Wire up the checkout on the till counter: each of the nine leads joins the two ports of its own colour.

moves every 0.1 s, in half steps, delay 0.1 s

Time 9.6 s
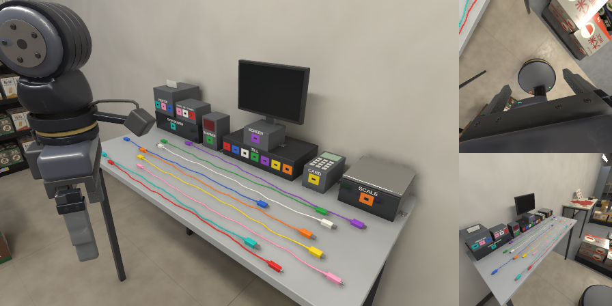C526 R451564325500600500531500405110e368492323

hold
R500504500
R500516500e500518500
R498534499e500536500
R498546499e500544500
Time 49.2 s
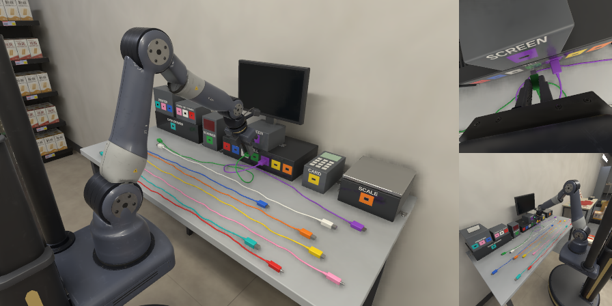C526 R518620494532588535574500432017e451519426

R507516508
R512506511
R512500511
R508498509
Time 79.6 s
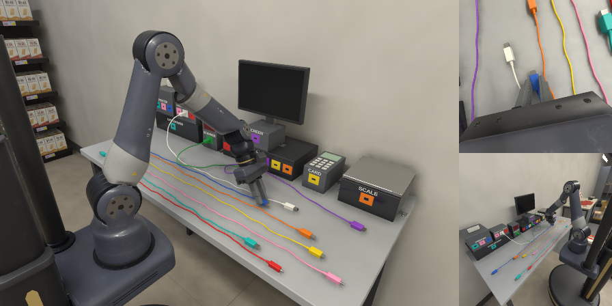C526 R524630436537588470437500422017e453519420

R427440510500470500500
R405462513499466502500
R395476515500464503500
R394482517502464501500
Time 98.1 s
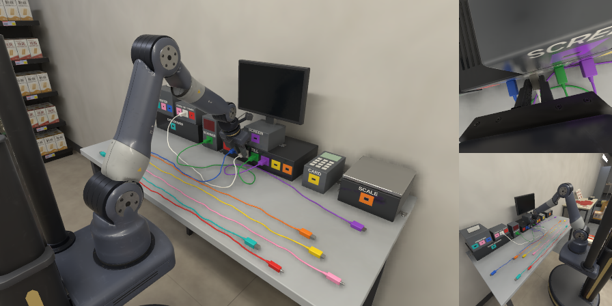C526 R513627507531589535574500432023e453523435

R500496497
R494486491
R487470480
R483450457500506500500
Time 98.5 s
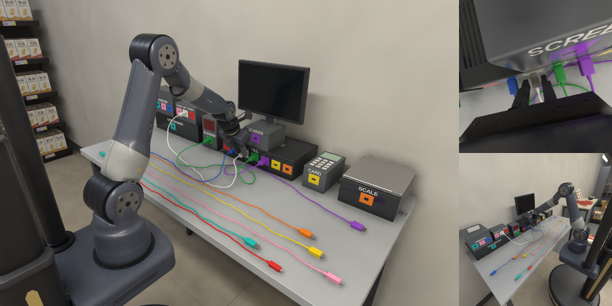C526 R512624505531588535574500432026e451522432

R485440431500514500504
R502450408500524500500
R522472396500534500500
R543486394500540500500
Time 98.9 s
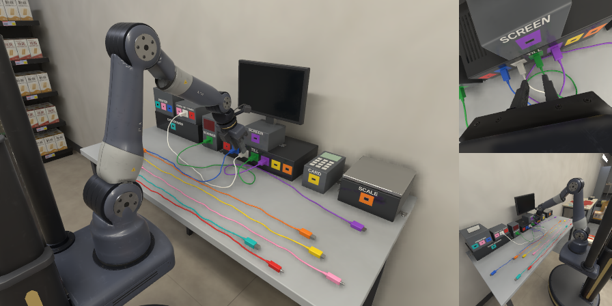C526 R511614489536588530564501423030e444516421

R556494400499542502500
R572500406499546502500
R580502412498548499500
R585504419498546499500
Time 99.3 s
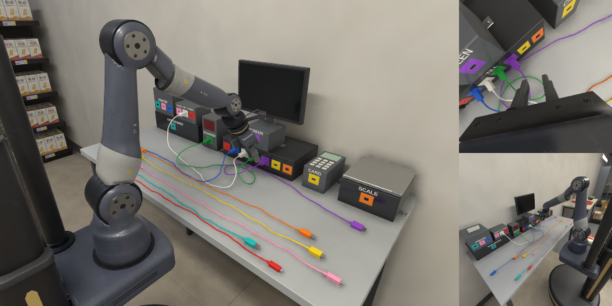C526 R524613468543589517535501407030e443515415

R586504420498546499500
R589506420498546499500
R587506423500546500500
R587506423500546500500
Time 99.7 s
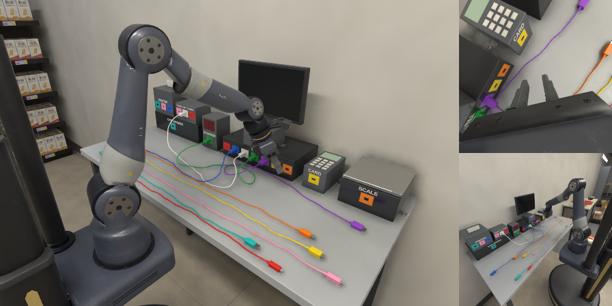C526 R543614451547588501502501400030e451517415

R585504422498546499500
R584504423498544499500
R585506424500544500500
R585508424500544500500
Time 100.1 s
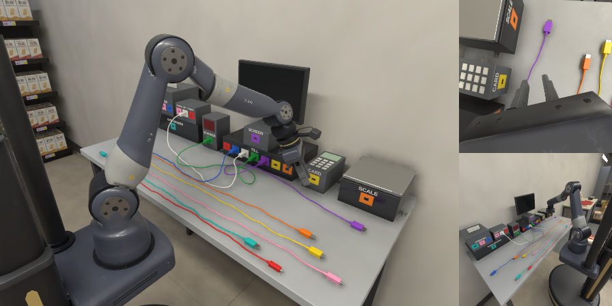C526 R561615433544589486468501405030e464522416

R584510423498544499500
R581522431498542499500
R579536437498540499500
R563544450498532499500
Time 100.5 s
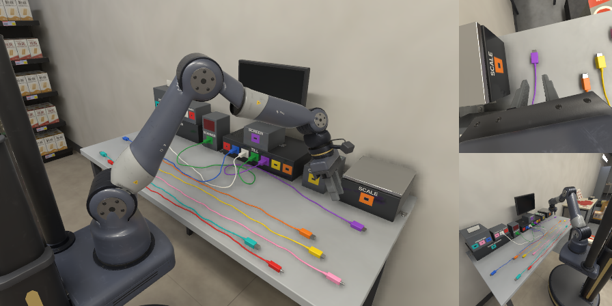C526 R579619417536589472439500421030e481532415

R548542464498524499500
R531530476500516500500
R516514489
R505504496498502499500
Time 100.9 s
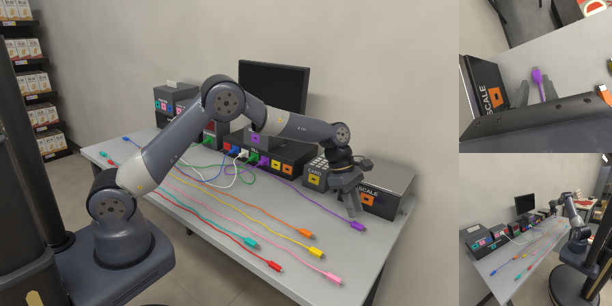C526 R589627410531589466426500432030e493544414

hold
hold
hold
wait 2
R499512494501500498500
